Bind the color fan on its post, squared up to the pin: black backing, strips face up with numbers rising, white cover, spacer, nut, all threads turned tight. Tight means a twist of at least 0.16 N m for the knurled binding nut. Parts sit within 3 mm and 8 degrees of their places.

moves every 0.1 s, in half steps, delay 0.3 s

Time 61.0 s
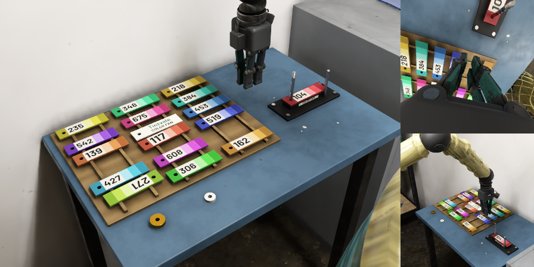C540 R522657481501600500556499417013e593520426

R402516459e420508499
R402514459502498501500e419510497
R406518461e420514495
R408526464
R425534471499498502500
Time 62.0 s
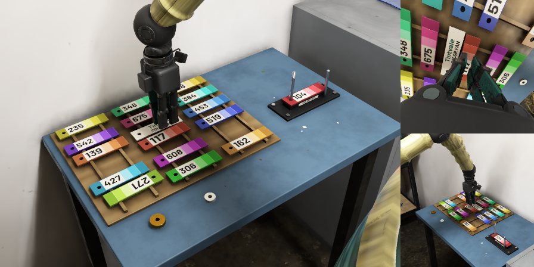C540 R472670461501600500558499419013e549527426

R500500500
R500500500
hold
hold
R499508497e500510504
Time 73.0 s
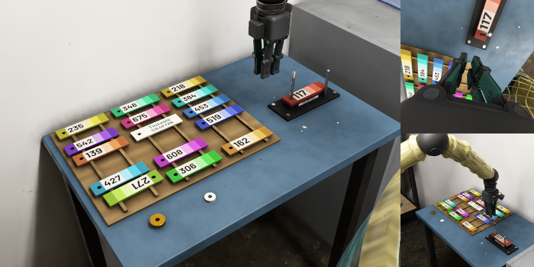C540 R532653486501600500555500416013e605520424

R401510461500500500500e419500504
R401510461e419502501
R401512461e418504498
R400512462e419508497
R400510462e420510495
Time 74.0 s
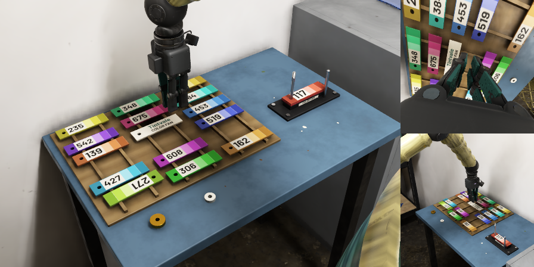C540 R477660465501600500555499416013e558521425

R400512462e423524483
R403516462e424528481
R408524464e425534480
R427532472e438536484
R457538483e457532492
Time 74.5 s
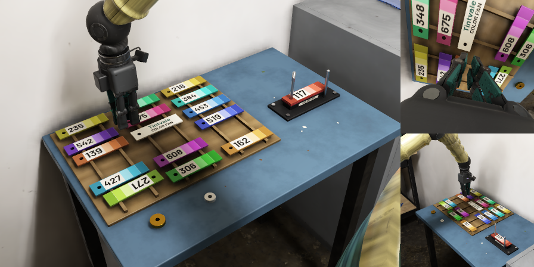C540 R449664455501600500555499416013e535527421

R481534493e478526500
R494520499e492516503
R500508500e499506502
R501502498e502502501
R501500498
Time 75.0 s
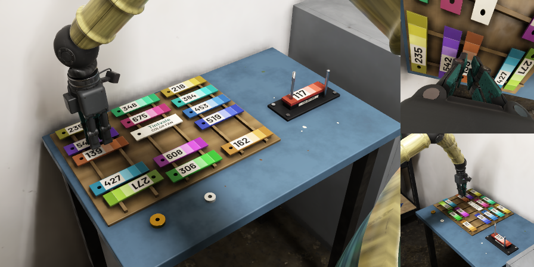C540 R435673449501600500555499416013e520536417

hold
hold
hold
R501510498
R501518498
R500520500
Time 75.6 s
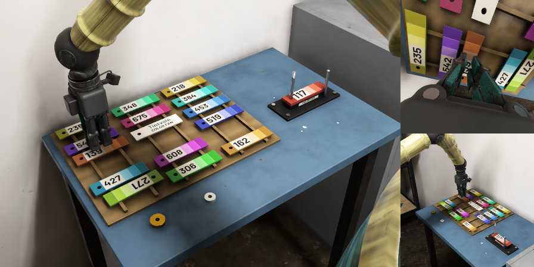C540 R435674449500600500555500416013e520537418

R500516500
R501510498
R499506497
R503504495
R505504491
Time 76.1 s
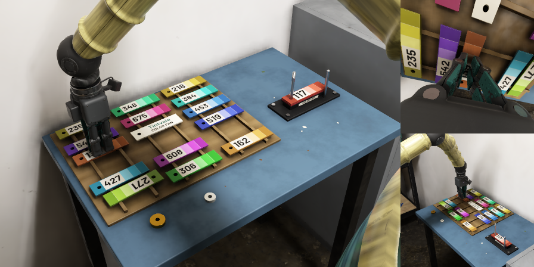C540 R435678449500600500555500416013e519539418

R507504490
R508504488
R505500494
R503496499498500499531
R500488500
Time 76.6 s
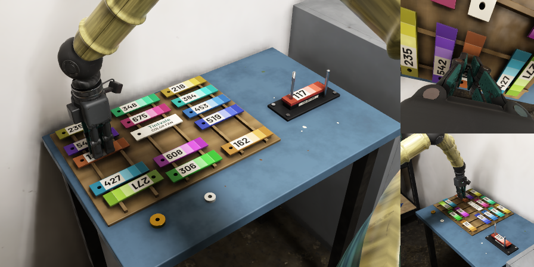C540 R436678447500600500555500417013e519538417

R500484500500500500500
R501484498
R501488498e507496504
hold
hold
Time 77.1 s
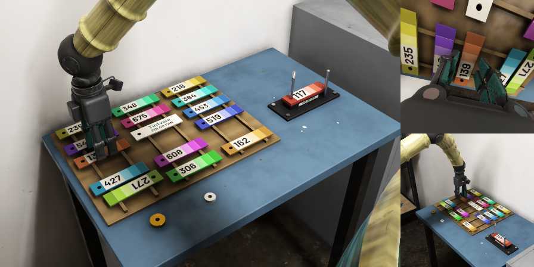C540 R437676447500600500555500417044e519536417

hold
hold
hold
hold
R498508499
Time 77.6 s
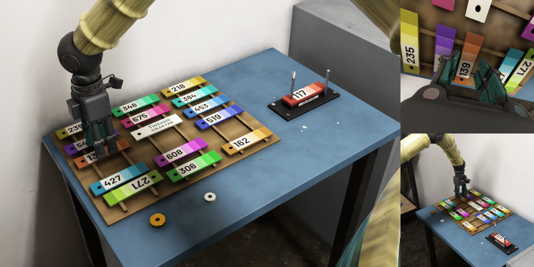C540 R437675447500600500555500417044e520536417

R496514498
R497516496
R499516497
R501512498
R500508500
hold
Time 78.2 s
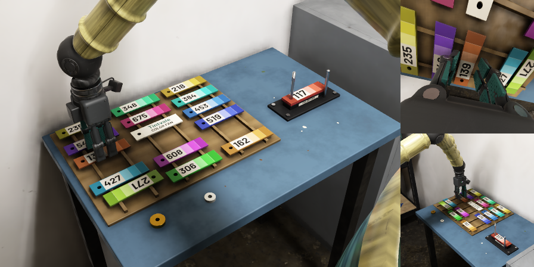C540 R436678447500600500555500417044e519538417

hold
hold
hold
R500500500500500500487
hold
hold
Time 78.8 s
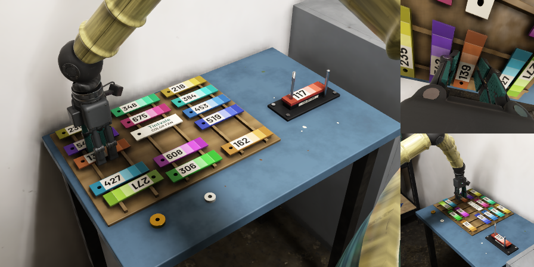C540 R436679447500600500555500417044e518539417

hold
hold
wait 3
R500496500500500500494
R502480501
R506464501
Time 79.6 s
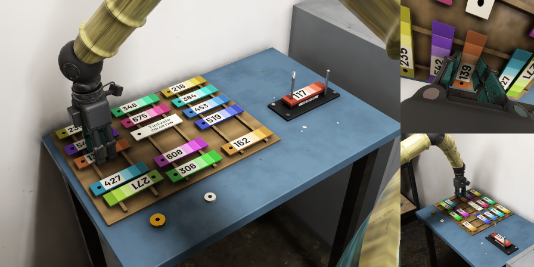C540 R436679447500600500555500417036e518539417

R521458506e529470504
R542460515e543466508
R565468527e560466515
R584476534e572470521
R594478537e579472522
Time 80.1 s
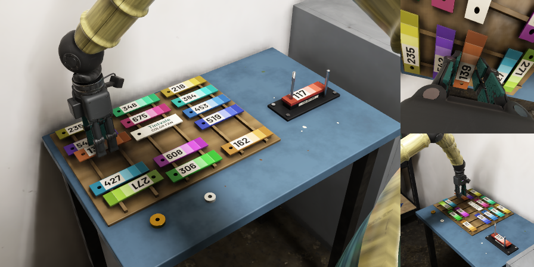C540 R438673447500600500555500417035e522534417

R595478538e580472519
R595478538e581476517
R595478538e581478512
R597478538e582480511
R597478538500498500500e583482509
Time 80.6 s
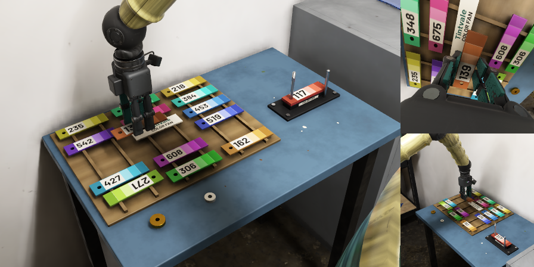C540 R461666457500600500555500417035e542525423

R594476539e584484507
R595478538e583486504
R595478538e584490503
R595478538e585494501
R595478538e581496499
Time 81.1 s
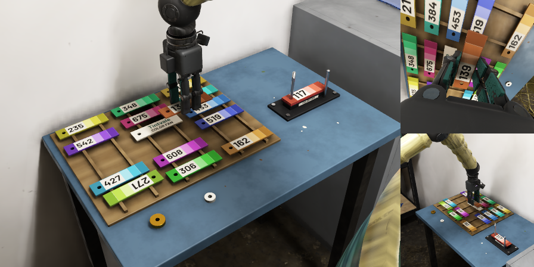C540 R488660468499600500556500417035e566520426

R594478539e581496496
R594478539e580500494
R595480538501498498500e581504492
R597486538e578508493
R596490540e574510491
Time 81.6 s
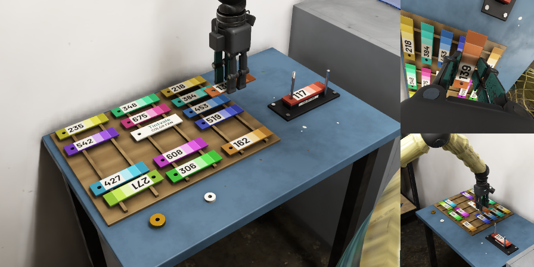C540 R518653480500600500556500417035e595518425

R596494540e570514491
R595498538e568518490
R591500538e561520491
R584504534e552518491
R563508526
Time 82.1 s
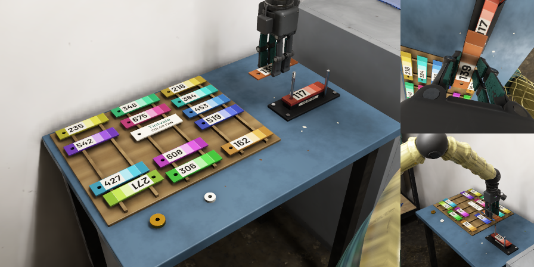C540 R542651490500600500557500418035e612521423

R541512516
R519510507
R504508500
R497502496
R496500495
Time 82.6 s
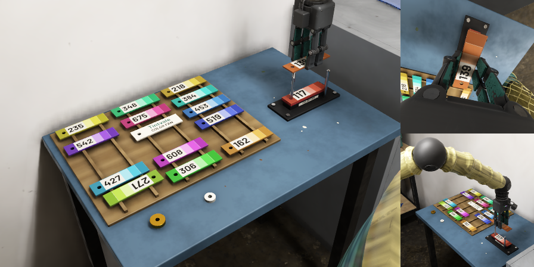C540 R562653498500600500557500418035e625526422

hold
hold
hold
hold
R500506500
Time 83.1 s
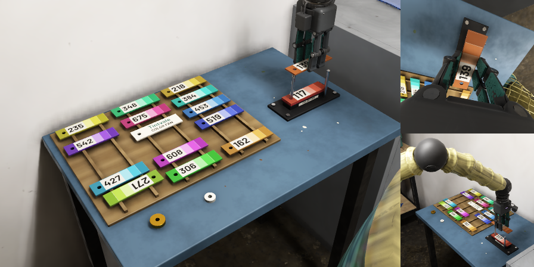C540 R563654498501600500557500418035e624526422

R500514500
R500526500e504516506
R499536497
R499556497
R498570499
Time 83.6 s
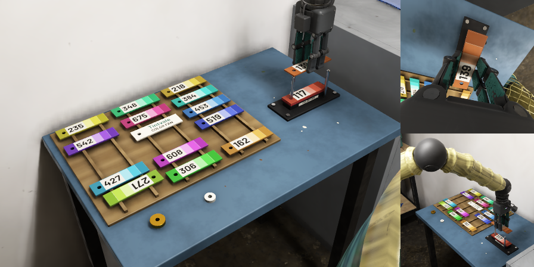C540 R563656498501600500557500418036e624527423

R499568497502502501500e486536520
R500550496502504501500e494528512
R500526496
R499508497500502500500
R499502497
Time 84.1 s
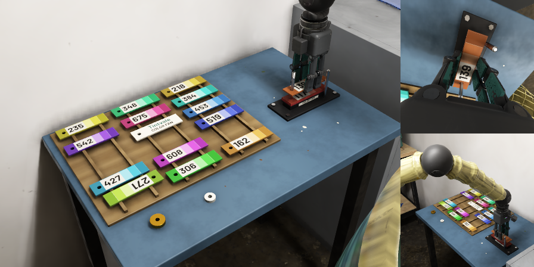C540 R563672498501600500556499417035e620535427

hold
hold
R498498499500500500500
hold
hold
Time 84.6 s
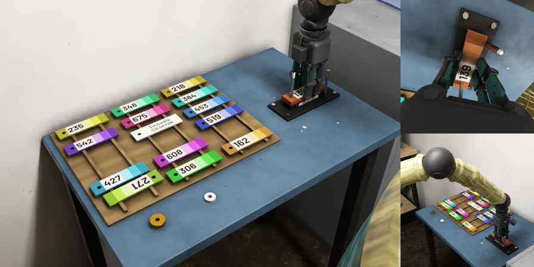C540 R563675498501600500554500416035e619537428

hold
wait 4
R498498499500500500510
R499500497500500500508
R499500497499500502500
hold
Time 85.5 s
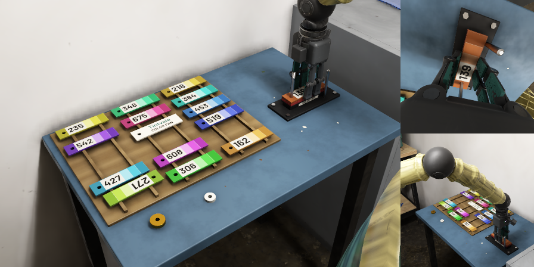C540 R563675498501600500555500416035e619537428

hold
hold
R498490499
R499470497
R499448497
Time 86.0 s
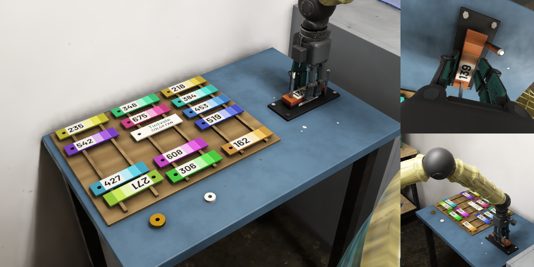C540 R563675498500600500555500416044e620537428

R499424497e521464477
R494410495e523458473
R484414483e515456474
R472434468e500456478
R452464449e482460486
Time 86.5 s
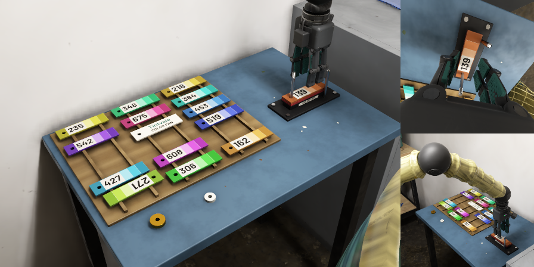C540 R563662498500600500555500416044e622531425

R434486435e467464494
R429504428e456470498
R430516426e450476501
R432526427e445482506
R433532430e439486509
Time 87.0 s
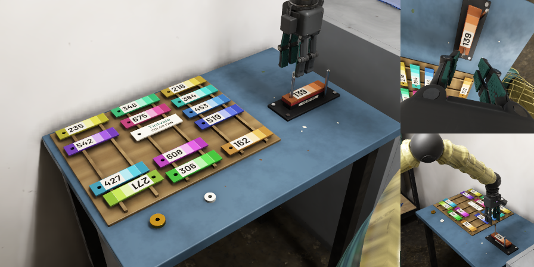C540 R551651485500600500555500416044e621520420

R434536431e434492511
R434540431e429494511
R438544432e425500511
R445548440e424506513
R462550460e439516514
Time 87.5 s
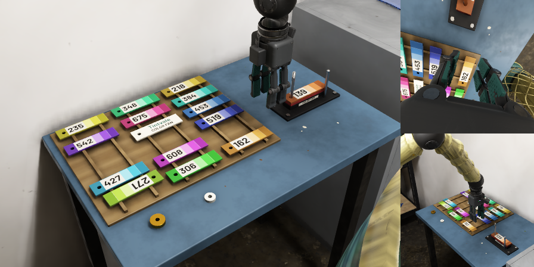C540 R532659466500600500555500416044e604514421

R480546478e459522515
R493532492e481518511
R498514499500500500500e495510506
Re501506503
hold
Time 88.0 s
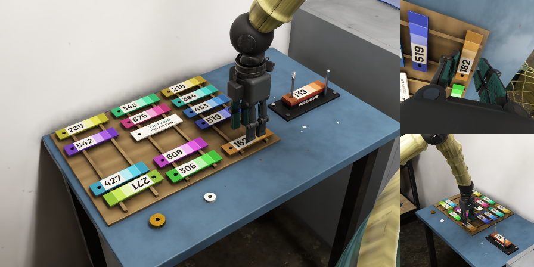C540 R521672454500600500555500416044e585516425

hold
R501500498
hold
hold
R500508500
R502518501
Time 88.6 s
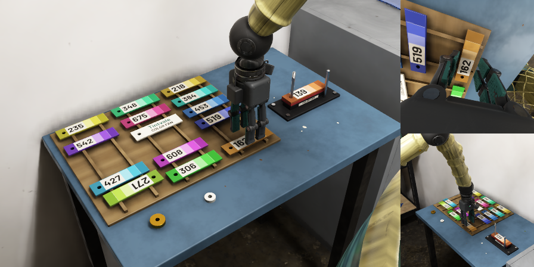C540 R521673455500600500555500416044e584517425

R502522501
R502520501
R500514500
R498508499
hold
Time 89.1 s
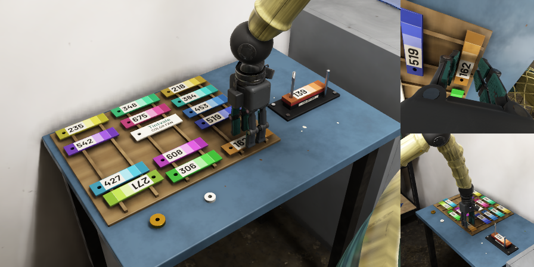C540 R521677455500600500555500416044e582519426

R500500500
hold
hold
R501498498500500500487
hold
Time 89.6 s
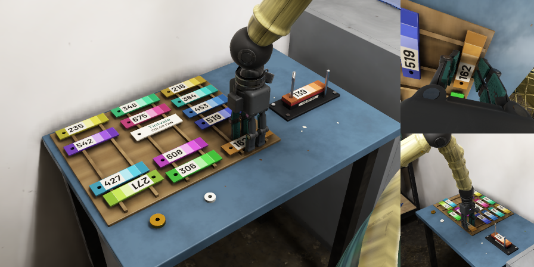C540 R521679455500600500555500416044e581520427

R498500499
R498500499
R500496500
R500482500500500500494
R504464502e527484491
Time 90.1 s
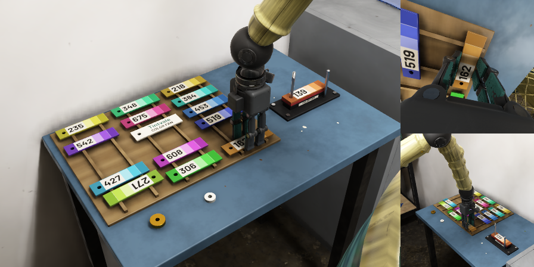C540 R522679455500600500555500416036e581520427

R514446512e549478487
R526434524500498500500e563476483
R538430540e574480482
R548432551e581488483
R553438559e578494484
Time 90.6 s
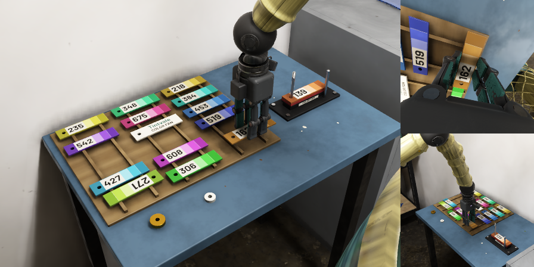C540 R524670457500600500555500416035e587517425

R558444561500498500500e571500485
R563458566e564510490
R566474569e556520495
R570490574501498498500e546528501
R570498574e540532505
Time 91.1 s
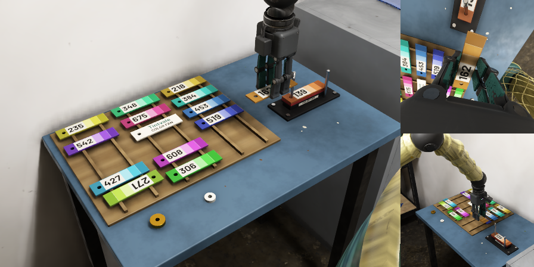C540 R538653472499600500556500417035e609514420

R566502569e536532505
R558504561e526532507
R543508547e517526506
R527512530
R513512514
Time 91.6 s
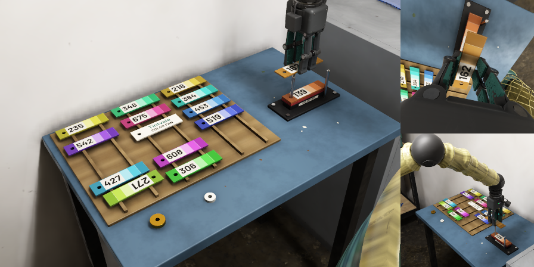C540 R557651492500600499557500418035e623522420

R504510502
hold
hold
R496498498
hold
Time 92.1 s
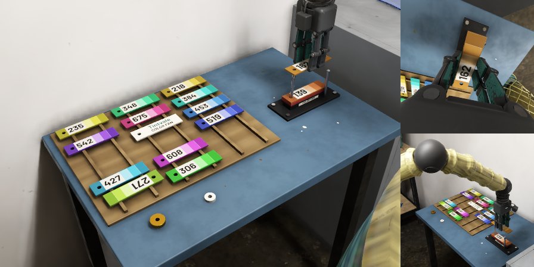C540 R563654499500600500557500418035e625527422

hold
hold
R501504498
R502512501
R502526501
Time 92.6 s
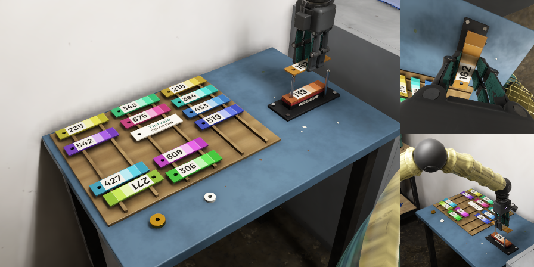C540 R563654498500600500557500418035e625527422

R501540498
R501566498e481528520
R498576499501502498500e482536522
R499562497e486530518
R499542497502504501500e489520512
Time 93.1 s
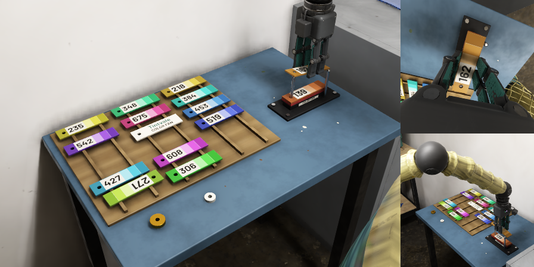C540 R563661498500600500557500418036e624530423

R499522497
R499512497
hold
hold
R501504498496500503510
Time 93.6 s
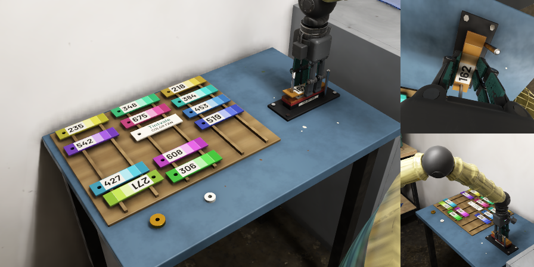C540 R563673498501600502555501417036e620535428

R499500497496500503507
R499496497
R500492500
R500492500
hold
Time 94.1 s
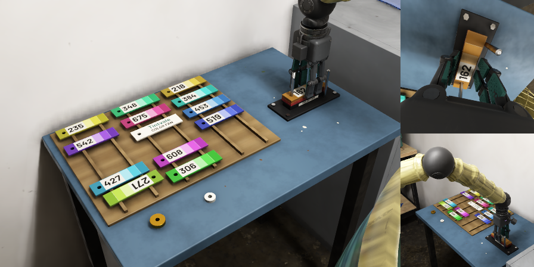C540 R563674498500600500555500417043e620537428

R499496497
hold
hold
hold
hold
